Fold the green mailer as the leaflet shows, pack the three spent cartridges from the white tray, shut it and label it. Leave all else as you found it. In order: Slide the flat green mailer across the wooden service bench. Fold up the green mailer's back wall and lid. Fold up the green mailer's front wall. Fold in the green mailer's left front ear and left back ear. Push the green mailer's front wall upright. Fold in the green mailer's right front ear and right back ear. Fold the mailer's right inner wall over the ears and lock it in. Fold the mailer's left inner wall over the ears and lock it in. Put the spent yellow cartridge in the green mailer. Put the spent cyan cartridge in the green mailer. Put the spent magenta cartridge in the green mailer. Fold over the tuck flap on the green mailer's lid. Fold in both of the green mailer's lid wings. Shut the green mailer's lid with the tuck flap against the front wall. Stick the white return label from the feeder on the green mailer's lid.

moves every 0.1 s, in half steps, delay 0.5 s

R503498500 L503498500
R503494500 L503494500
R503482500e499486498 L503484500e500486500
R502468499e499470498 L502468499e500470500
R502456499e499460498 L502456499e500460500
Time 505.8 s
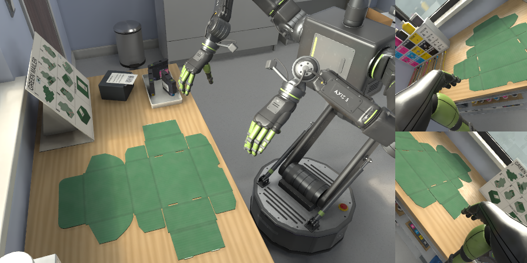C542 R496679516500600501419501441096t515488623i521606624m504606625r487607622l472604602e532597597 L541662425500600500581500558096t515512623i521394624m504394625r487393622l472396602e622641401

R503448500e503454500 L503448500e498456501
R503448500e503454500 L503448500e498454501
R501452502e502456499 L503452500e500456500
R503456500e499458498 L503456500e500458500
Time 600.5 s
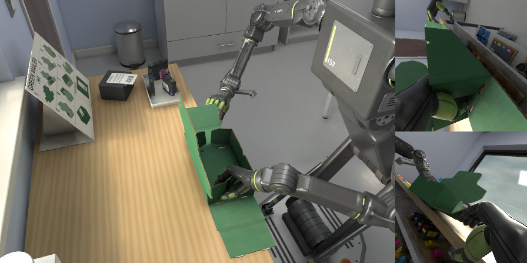C542 R513705496472561426478421443055t515511624i521582625m504582625r487583622l472586609e561639578 L512704409432572484525501403000t516461624i521446626m504449624r487453621l473452609e619677372

R490458441507466500500i501505500e449490463
R493464436507470503500i500501500m500499500
R496476434504484512500t500501500i500499500
R500488436499498523500
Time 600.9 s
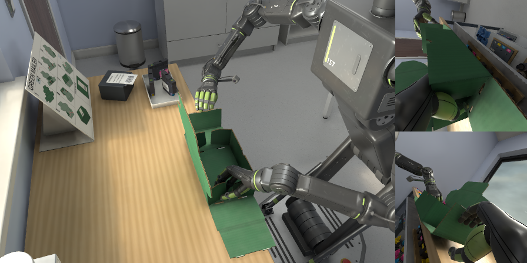C542 R506691488496565424497424435055t515511624i521580625m504583625r487583622l472585609e551632575 L512705409433572483525501403000t516461624i521447626m504449624r487453621l473452609e619677372

R501494460498502518500t500503500
R499496486
hold
Rt500503500
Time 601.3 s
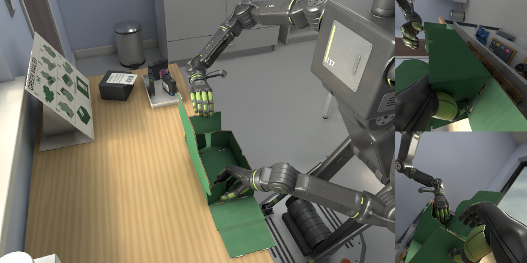C542 R504684477510568428512427433059t515509624i521584625m504583625r487583622l472585609e542631569 L512705409433573483525500403000t516461624i521447626m504449624r487453621l473452609e619677372

R498496501t500499500i500503500m500504500r500504500l500503500
R495472521
R489450540499502498500
R490454537502504496500t500500501l500501500
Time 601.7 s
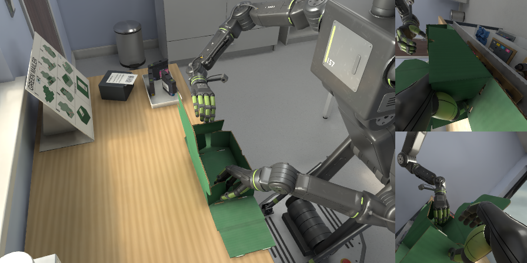C542 R504683470503569427519428433058t515510624i521583625m504582625r487583622l472585609e541632567 L512705410434573483526500403000t516461624i521447626m504449624r487453621l473452609e619677372

R492470520507510490500t500500501
R496488505515520477500t500499500
R498498497523528466500
R495504494526532461500
R495506494526534461500
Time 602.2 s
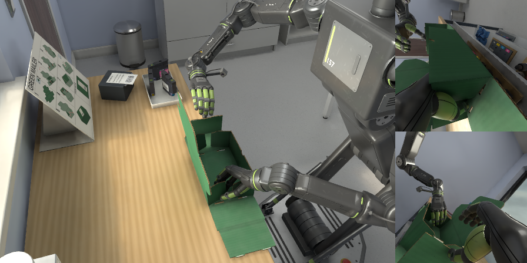C542 R503676476502568427518428433063t515508624i521586625m504586625r487587622l472588609e544627571 L512705410434573483525500403000t516461624i521447626m504449624r487453621l473452609e619677372

R495508494528534463500
R496510491526534461500
R496514491519538464500
R497518492513542466500
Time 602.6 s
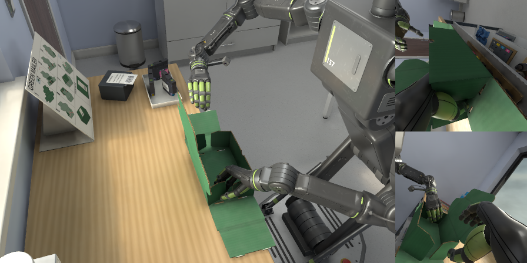C542 R502675478505577436493437423063t515508625i521586625m504586625r487587621l472589609e546621575 L512705410434573483525500403000t516461624i521447626m504449624r487453621l473452609e619677372

R499526491508546470500
R499532488503550473500
R501540487502550472500
R501546484502550472500
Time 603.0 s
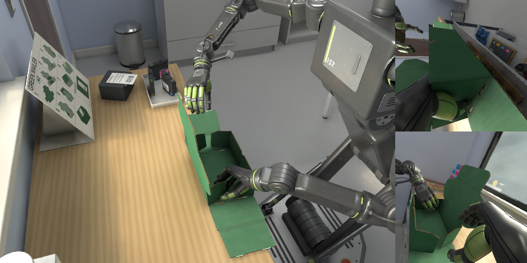C542 R502677478513585449461457418064t515507624i521586625m504586625r487587621l472589609e545616575 L512705410434573483525500403000t516461624i521447626m504449624r487453621l473452609e619677372

R500550480501552474500e471514469
R502554476502550476500e477542472
R506558471502540479500
R508552463501530484500
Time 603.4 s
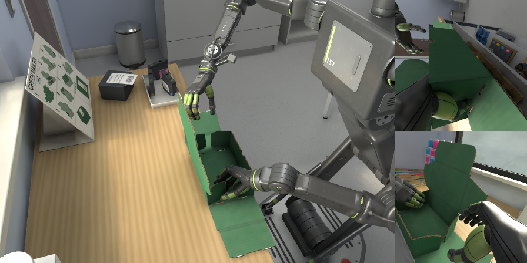C542 R501682476515585450428475436064t515507624i521586625m504586625r487587621l472589609e542610573 L512705410434573483525500403000t516461624i521447626m504449624r487453621l473452609e619677372

R512532452501516492500
R516512444
R518502443500500500500
R519500444e475510459
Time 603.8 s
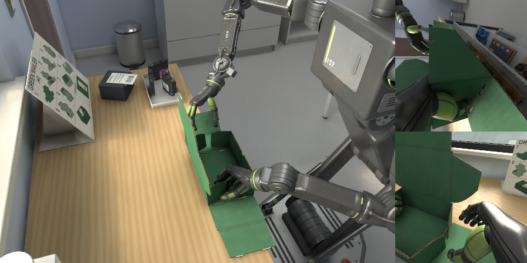C542 R502693472512583445406492468064t515507624i521586625m504586625r487587621l472589609e536613567 L512705410434573483525500403000t516461624i521447626m504449624r487453621l473452609e619677372

R520500449
R519498454
R517498466t502499500
hold
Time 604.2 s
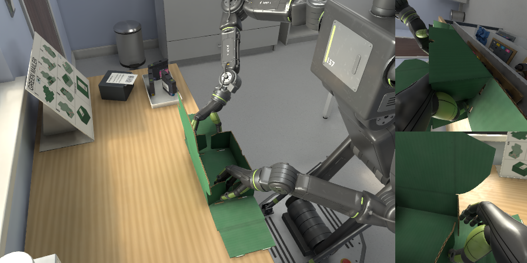C542 R504701463510582444402500482063t515508624i521586625m504586625r487587621l472589609e530620558 L512705410434573483525500403000t516461624i521447626m504449624r487453621l473452609e619677372

R487494527502496503500
R469488569503490508500e527466562
R463474596506480515500e541452577
R471466593510472520500
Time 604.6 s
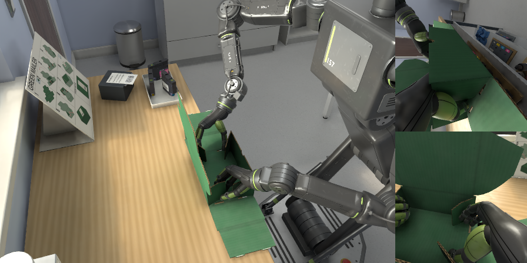C542 R508701453510582444402500482063t514508624i521586625m504586625r487587621l472589609e526623550 L512705410434573483525500403000t516461624i521447626m504449624r487453621l473452609e619677372

R483476554507480513500t499500500
R494492516
hold
R499500496
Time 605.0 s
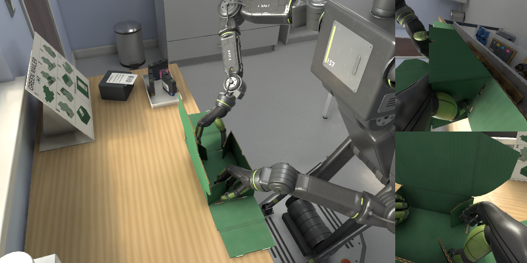C542 R506699458510583445402497478063t516508624i521586625m504586625r487587621l472589609e528620555 L512705409434573483525500403000t516461624i521447626m504449624r487453621l473452609e619677372

hold
hold
R498500497501500502500
R496500498
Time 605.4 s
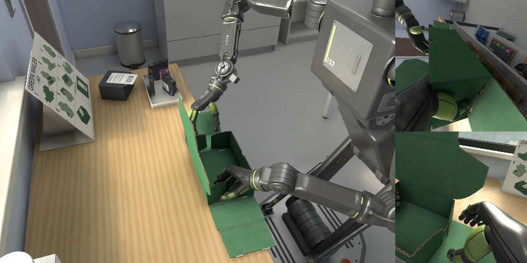C542 R502695472509586450407490465064t515507624i521586625m504586625r487587621l472589609e534614565 L512705410434573483525500403000t516461624i521447626m504449624r487453621l473452609e619677372

hold
hold
hold
hold
Re511520509
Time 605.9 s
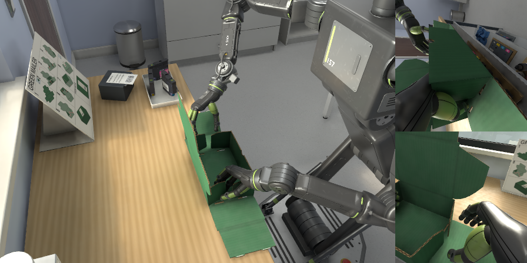C542 R502695471509586450407489465064t515507624i521586625m504586625r487587621l472589609e534614565 L512705410434573483525500403000t516461624i521447626m504449624r487453621l473452609e619677372

Re520532518
Re521534515
Re522532516
Re519528513
R502500499e520530510
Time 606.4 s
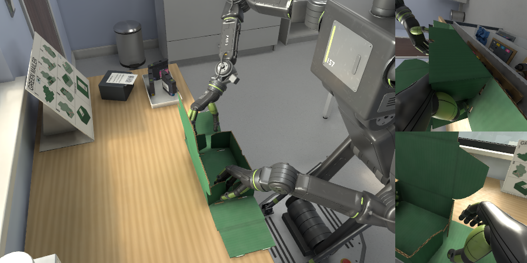C542 R502695471509586450407489465064t515507624i521586625m504586625r487587621l472589609e535615566 L512705410434573483525500403000t516461624i521447626m504449624r487453621l473452609e619677372

Re520528510
Re521532509
Re520532508
Re520530508
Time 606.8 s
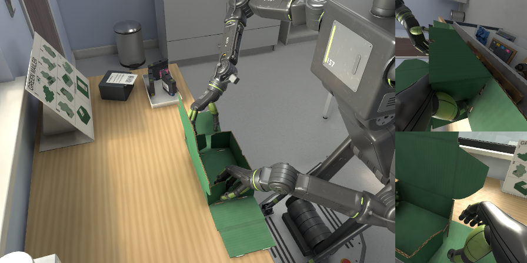C542 R502695471509586450407489465064t515507624i521586625m504586625r487587621l472589609e539621568 L512705410434573483525500403000t516461624i521447626m504449624r487453621l473452609e619677372

Re521530505
Re522532504
Re522534504
Re523536501 Le514500495
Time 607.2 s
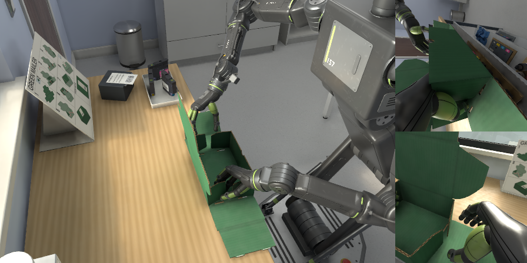C542 R502695472509586450407489465064t515507624i521586625m504586625r487587621l472589609e543627571 L512705410434573483525500403000t516461624i521447626m504449624r487453621l473452609e619677372

Re524536500
R499500498e526536499
R500502497502500499500e526540496
Re530542493
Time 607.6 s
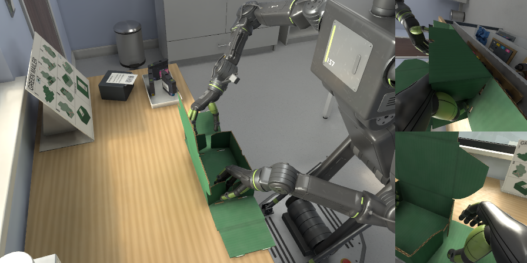C542 R502695471509586450407489465064t515507624i521586625m504586625r487587621l472589609e547634572 L512705410434573483525500403000t516461624i521447626m504449624r487453621l473452609e619677372

Re530544491
R505496504501496504500e535536497
R527488520504486522500
R545482532507476537500
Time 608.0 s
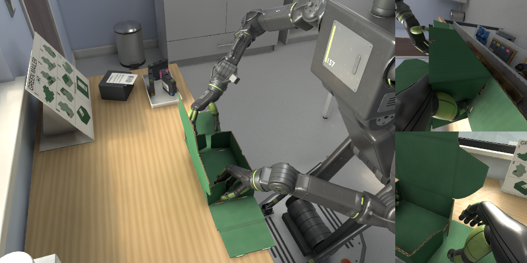C542 R502695472509586450407489465064t515507624i521586625m504586625r487587621l472589609e553641572 L512705410434573483525500403000t516461624i521447626m504449624r487453621l473452609e619677371

R555486535508472541500
R557494531508472541500
R559502527503474542500
R559512524495476541500
